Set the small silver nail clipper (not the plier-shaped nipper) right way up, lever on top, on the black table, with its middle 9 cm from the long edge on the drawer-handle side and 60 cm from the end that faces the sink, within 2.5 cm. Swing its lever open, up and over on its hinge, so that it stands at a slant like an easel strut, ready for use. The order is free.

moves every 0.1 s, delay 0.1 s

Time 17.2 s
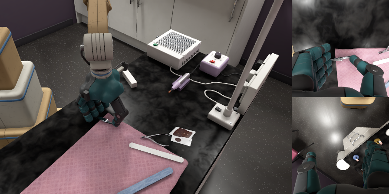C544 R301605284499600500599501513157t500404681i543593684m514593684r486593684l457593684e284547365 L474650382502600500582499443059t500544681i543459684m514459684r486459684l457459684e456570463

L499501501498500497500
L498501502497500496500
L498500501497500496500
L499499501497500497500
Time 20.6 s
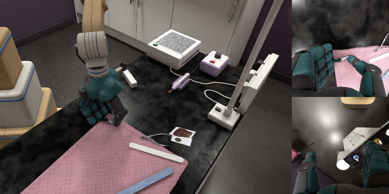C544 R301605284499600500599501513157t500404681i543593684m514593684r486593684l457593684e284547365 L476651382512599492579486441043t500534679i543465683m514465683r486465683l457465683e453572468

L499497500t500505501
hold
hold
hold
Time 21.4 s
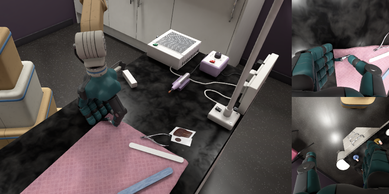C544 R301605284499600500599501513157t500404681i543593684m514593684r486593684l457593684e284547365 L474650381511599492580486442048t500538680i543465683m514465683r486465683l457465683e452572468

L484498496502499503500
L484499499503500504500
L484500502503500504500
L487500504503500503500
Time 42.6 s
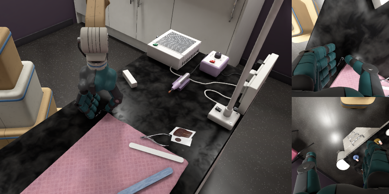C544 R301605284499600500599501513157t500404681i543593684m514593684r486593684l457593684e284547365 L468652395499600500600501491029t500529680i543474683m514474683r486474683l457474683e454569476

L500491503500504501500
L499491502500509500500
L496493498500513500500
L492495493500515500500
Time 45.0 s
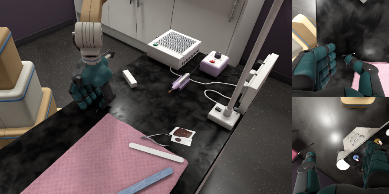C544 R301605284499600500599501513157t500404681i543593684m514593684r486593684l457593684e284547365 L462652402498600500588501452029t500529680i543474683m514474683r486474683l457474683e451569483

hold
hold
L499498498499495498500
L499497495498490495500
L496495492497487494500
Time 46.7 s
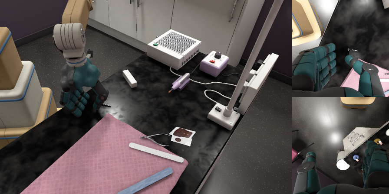C544 R301605284499600500599501513157t500404681i543593684m514593684r486593684l457593684e284547365 L456651396508600499599492487029t500529680i543474683m514474683r486474683l457474683e441577480

L497498501
L497499501500500502500
L497499501501500503500
L498499501501500503500
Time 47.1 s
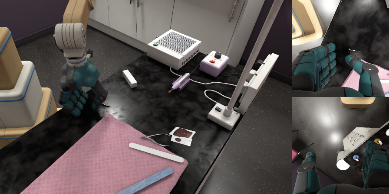C544 R301605284499600500599501513157t500404681i543593684m514593684r486593684l457593684e284547365 L455651397505600499599495487030t500529680i543474683m514474683r486474683l457474683e442576479

L498500501500500503500
L498500501500500503500
L498501502500500503500
Lt500499500
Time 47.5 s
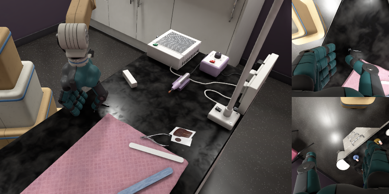C544 R301605284499600500599501513157t500404681i543593684m514593684r486593684l457593684e284547365 L455651397502600499599498487030t500530680i543474683m514474683r486474683l457474683e444575479

hold
hold
L498498501
L499495501
L500492501
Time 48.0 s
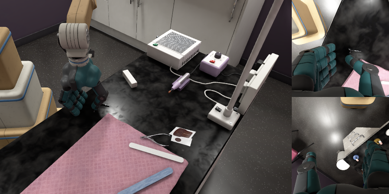C544 R301605284499600500599501513157t500404681i543593684m514593684r486593684l457593684e284547365 L455651397501600499599499487030t500530680i543474683m514474683r486474683l457474683e445575479

L501491502500499501500
L504493504500494501500
L509497506500488501500
L512498508500484502500
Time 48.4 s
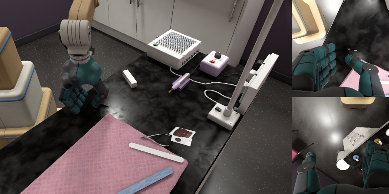C544 R301605284499600500599501513157t500404681i543593684m514593684r486593684l457593684e284547365 L456648397500600499600500493029t500529680i543474683m514474683r486474683l457474683e448572481

L513498509500483503500
L513498510500482503500
L513498509499482502500
L512498508499484502500
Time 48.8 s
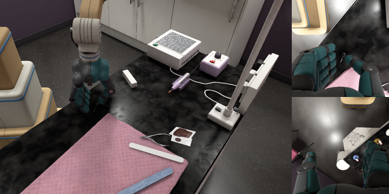C544 R301605284499600500599501513157t500404681i543593684m514593684r486593684l457593684e284547365 L462649401496600499598504519029t500529680i543474683m514474683r486474683l457474683e455566484

L510498507500486501500
L505498505500492501500
hold
hold
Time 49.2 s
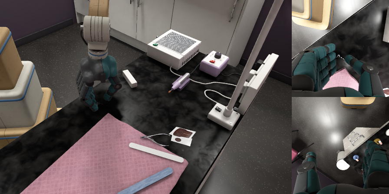C544 R301605284499600500599501513157t500404681i543593684m514593684r486593684l457593684e284547365 L465648403494600498593506535029t500529680i543474683m514474683r486474683l457474683e458563485

hold
L500499501
L501501501
L501501501
L501501501
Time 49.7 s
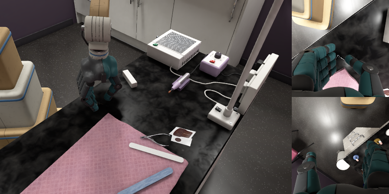C544 R301605284499600500599501513157t500404681i543593684m514593684r486593684l457593684e284547365 L466649403494600498594506535029t500529680i543474683m514474683r486474683l457474683e458563485

L500501501
hold
L499499501
L499499501
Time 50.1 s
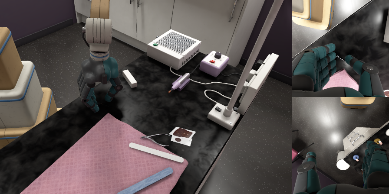C544 R301605284499600500599501513157t500404681i543593684m514593684r486593684l457593684e284547365 L466650403494600498594506535029t500529680i543474683m514474683r486474683l457474683e457564485

L499500501
hold
L500499501
L500499501
L499500501
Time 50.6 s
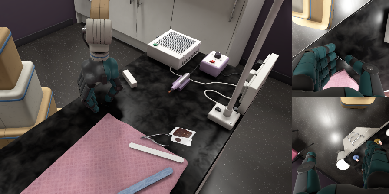C544 R301605284499600500599501513157t500404681i543593684m514593684r486593684l457593684e284547365 L466651404494600498594506535029t500529680i543474683m514474683r486474683l457474683e457564485

hold
L499499501
L499499501
hold
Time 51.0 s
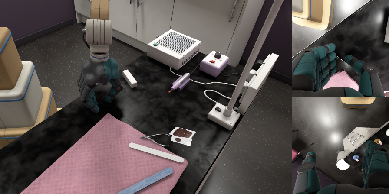C544 R301605284499600500599501513157t500404681i543593684m514593684r486593684l457593684e284547365 L466651403494600498594506535029t500529680i543474683m514474683r486474683l457474683e457564485

hold
hold
L499498501500500499500
L498498501501500497500
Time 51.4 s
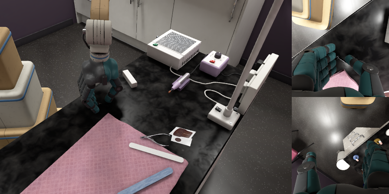C544 R301605284499600500599501513157t500404681i543593684m514593684r486593684l457593684e284547365 L466651404494600498594506535029t500529680i543474683m514474683r486474683l457474683e457565485

L496498501502500494500
L495497500503500491500
L494496501504500489500
L494496501504500489500
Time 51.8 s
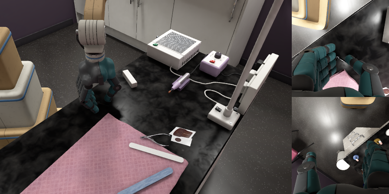C544 R301605284499600500599501513157t500404681i543593684m514593684r486593684l457593684e284547365 L465651404504600501594496534029t500529680i543474683m514474683r486474683l457474683e450570484

L494497501503499491500
L495498500502499494500
L496499501501500497500
L497500501
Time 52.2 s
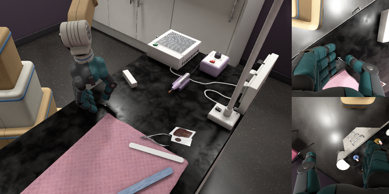C544 R301605284499600500599501513157t500404681i543593684m514593684r486593684l457593684e284547365 L463650404515599505592484535029t500529680i543474683m514474683r486474683l457474683e444575482

hold
L498500501
L498500501500500501500
hold
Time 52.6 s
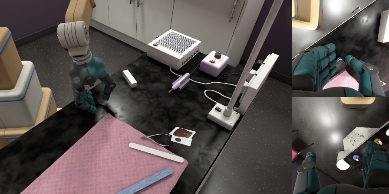C544 R301605284499600500599501513157t500404681i543593684m514593684r486593684l457593684e284547365 L463651404515599505592484535029t500529680i543474683m514474683r486474683l457474683e443575482

L500499501499500501500
hold
L499498501500500500500
L499498501
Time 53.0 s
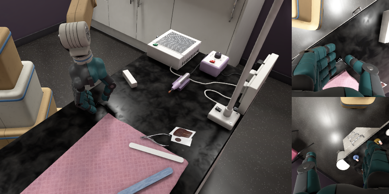C544 R301605284499600500599501513157t500404681i543593684m514593684r486593684l457593684e284547365 L463651404514599505593485535029t500529680i543474683m514474683r486474683l457474683e444574483

hold
L499497501
L499495501
L499493501t500506500i500495500m500495500r500495500l500495500
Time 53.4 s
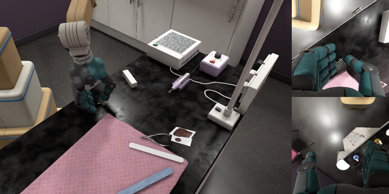C544 R301605284499600500599501513157t500404681i543593684m514593684r486593684l457593684e284547365 L463651404514599505593485535029t500529680i543474683m514474683r486474683l457474683e444574483

L499492501t500511500i500489500m500489500r500489500l500489500
L500493500500501501500t500516500i500484500m500484500r500484500l500484500
L501495497499503502500t500514500i500487500m500487500r500487500l500487500
L502498495499505503500
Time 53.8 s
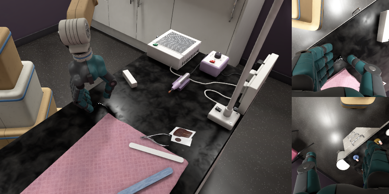C544 R301605284499600500599501513157t500404681i543593684m514593684r486593684l457593684e284547365 L463649403513599504594487533054t500541680i543460683m514460683r486460683l457460683e446573483

L502499493499507505500t500506500i500496500m500496500r500496500l500496500
L503499492498509506500
L503499491498509506500
L503499493499508505500
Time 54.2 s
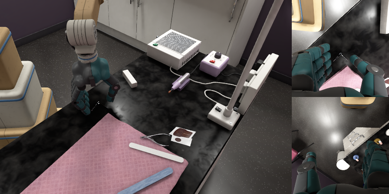C544 R301605284499600500599501513157t500404681i543593684m514593684r486593684l457593684e284547365 L464649399505600501598495521063t500546680i543457683m514457683r486457683l457457683e451570481

L502499494499506504500
L501499496499504503500
L500498498499502502500
hold
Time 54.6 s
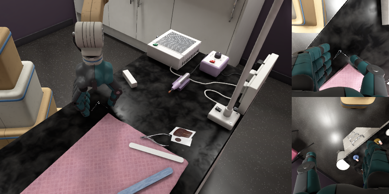C544 R301605284499600500599501513157t500404681i543593684m514593684r486593684l457593684e284547365 L465649397500600500599500515063t500546680i543457683m514457683r486457683l457457683e454569479

hold
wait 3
L499499501
hold
L499499501
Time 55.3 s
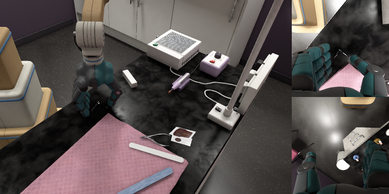C544 R301605284499600500599501513157t500404681i543593684m514593684r486593684l457593684e284547365 L465649397500600500599500515063t500546680i543457683m514457683r486457683l457457683e454569479

hold
hold
L500501501500501500500i500501500m500501500r500501500l500501500
L500504501t500499500i500500501m500500501r500500501l500500501
L500505501t500497500i500501500m500501500r500501500l500501500
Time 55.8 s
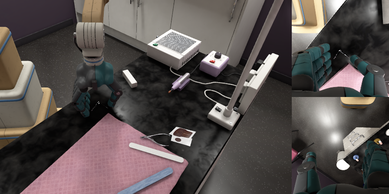C544 R301605284499600500599501513157t500404681i543593684m514593684r486593684l457593684e284547365 L465650397500600500599500514063t500546680i543457683m514457683r486457683l457457683e454569479

L500504501500501499500t500498500i500502500m500502500r500502500l500502500
L500502501t500498500
Lt500495499i500503499m500503499r500503499l500503499
Lt500499500i500501500m500501500r500501500l500501500
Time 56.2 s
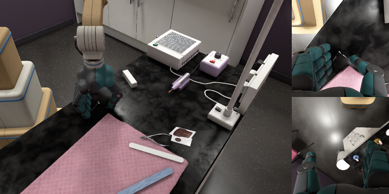C544 R301605284499600500599501513157t500404681i543593684m514593684r486593684l457593684e284547365 L466653397500600500599500513059t500544680i543459683m514459683r486459683l457459683e452570478

L499498501500501500500t500497500i500501500m500501500r500501500l500501500
Li500502500m500502500r500502500l500502500
L500498501500501500500i500501500m500501500r500501500l500501500
Lt500496500i500502500m500502500r500502500l500502500
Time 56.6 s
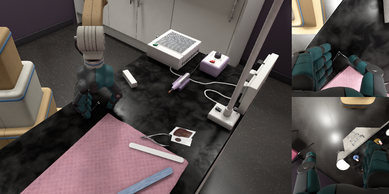C544 R301605284499600500599501513157t500404681i543593684m514593684r486593684l457593684e284547365 L466653397500600500599500512056t500542680i543460683m514460683r486460683l457460683e452570478

L499498501500501500500t500496500i500504500m500504500r500504500l500504500
Li500505500m500505500r500505500l500505500
L499498501499501500500t500496500i500505500m500505500r500505500l500505500
L500499501499502500500t500500501i500500501m500500501r500500501l500500501
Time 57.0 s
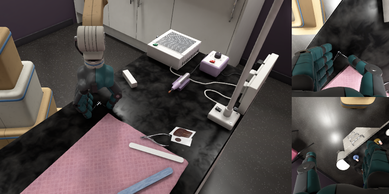C544 R301605284499600500599501513157t500404681i543593684m514593684r486593684l457593684e284547365 L466653397500600499599500510048t500539680i543464683m514464683r486464683l457464683e452570478

Lt500497500i500501500m500501500r500501500l500501500
L499498501500501500500t500495499i500501500m500501500r500501500l500501500
L499498501500501500500i500502499m500502499r500502499l500502499
L499498501500501500500t500495499i500502499m500502499r500502499l500502499
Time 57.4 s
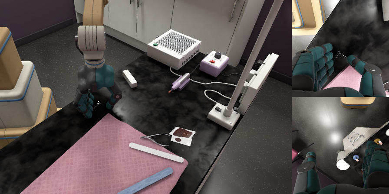C544 R301605284499600500599501513157t500404681i543593684m514593684r486593684l457593684e284547365 L466653397500600499600500508044t500535680i543465683m514465683r486465683l457465683e453570479

L500498501500502500500t500496500i500503500m500503500r500503500l500503500
Lt500496499i500502500m500502500r500502500l500502500
L499499501500501500500t500498500
L499499501500502500500t500498500i500502500m500502500r500502500l500502500
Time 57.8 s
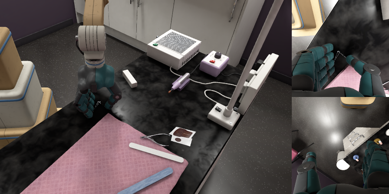C544 R301605284499600500599501513157t500404681i543593684m514593684r486593684l457593684e284547365 L466653397499600499600501506039t500532679i543468683m514468683r486468683l457468683e453570478

Lt500498500
L500498501500502500500
L500498501500502500500t500498500i500502500m500502500r500502500l500502500
L499498501500502500500t500498500
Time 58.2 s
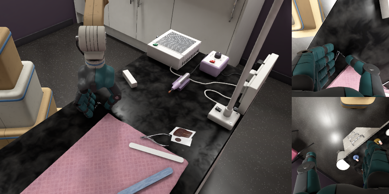C544 R301605284499600500599501513157t500404681i543593684m514593684r486593684l457593684e284547365 L466653398499600500600501503035t500531679i543469683m514469683r486469683l457469683e453570478

L499498501500502500500t500499500
hold
Lt500499500
hold
Li500501500m500501500r500501500l500501500
hold
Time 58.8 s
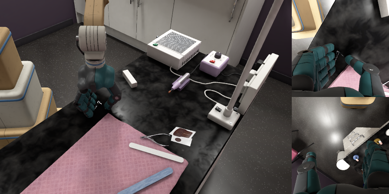C544 R301605284499600500599501513157t500404681i543593684m514593684r486593684l457593684e284547365 L466653398499600500600501501033t500529679i543470683m514470683r486470683l457470683e453570478

Lt500499500
hold
Li500501500m500501500r500501500l500501500
Lt500499500
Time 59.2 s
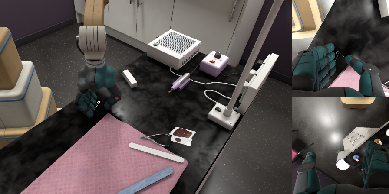C544 R301605284499600500599501513157t500404681i543593684m514593684r486593684l457593684e284547365 L466653398499600500600501501032t500529679i543471683m514471683r486471683l457471683e453570478

hold
L499499500
hold
hold
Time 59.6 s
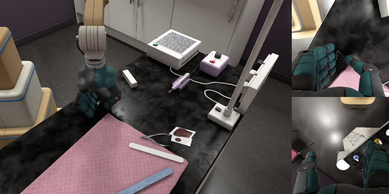C544 R301605284499600500599501513157t500404681i543593684m514593684r486593684l457593684e284547365 L466653397499600500600501501031t500529679i543472683m514472683r486472683l457472683e453570478

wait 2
Lt500499500
hold
Li500501500m500501500r500501500l500501500
Lt500499500
hold
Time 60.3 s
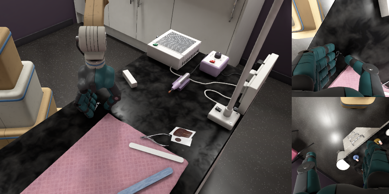C544 R301605284499600500599501513157t500404681i543593684m514593684r486593684l457593684e284547365 L466653397499600500600501501030t500528679i543472683m514472683r486472683l457472683e453570478

Lt500499500
hold
Lt500499500
hold
Lt500499500
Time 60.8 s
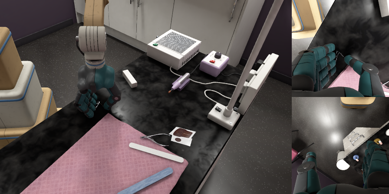C544 R301605284499600500599501513157t500404681i543593684m514593684r486593684l457593684e284547365 L466653397499600500600501501028t500527679i543473683m514473683r486473683l457473683e453570478

hold
Li500501500m500501500r500501500l500501500
hold
Lt500499500
hold
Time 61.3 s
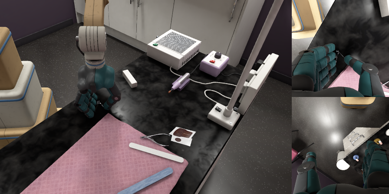C544 R301605284499600500599501513157t500404681i543593684m514593684r486593684l457593684e284547365 L466653397499600500600501501027t500527679i543473683m514473683r486473683l457473683e453570478

hold
hold
Lt500499500
hold
hold
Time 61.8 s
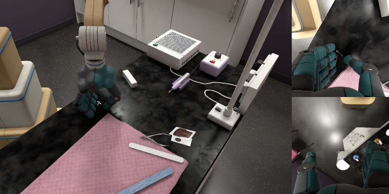C544 R301605284499600500599501513157t500404681i543593684m514593684r486593684l457593684e284547365 L466653397499600500600501501027t500526679i543474683m514474683r486474683l457474683e453570478

Li500501500m500501500r500501500l500501500
hold
hold
Lt500499500
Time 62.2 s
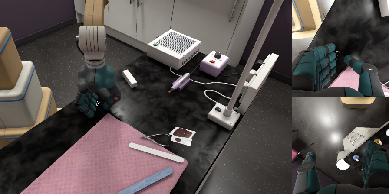C544 R301605284499600500599501513157t500404681i543593684m514593684r486593684l457593684e284547365 L466653397499600500600501501026t500526679i543474683m514474683r486474683l457474683e453570478

hold
hold
hold
hold
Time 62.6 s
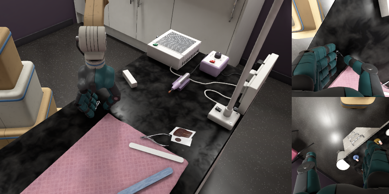C544 R301605284499600500599501513157t500404681i543593684m514593684r486593684l457593684e284547365 L466653397499600500600501501025t500525679i543474683m514474683r486474683l457474683e453570478

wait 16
Lt500503501i500498501m500498501r500498501l500498501
Lt500507502i500496501m500496501r500496501l500496501
Lt500508502i500496501m500496501r500496501l500496501
Lt500507501i500496500
Lt500506501i500498500m500498500r500498500l500498500
Lt500506500
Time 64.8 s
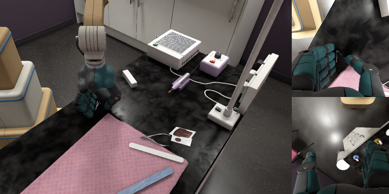C544 R301605284499600500599501513157t500404681i543593684m514593684r486593684l457593684e284547365 L466653397499600500600501501035t500532680i543470684m514470684r486470684l457470684e453570478

hold
L499498501
L499495501t500503500
L499493501t500501500
L499492501t500499500
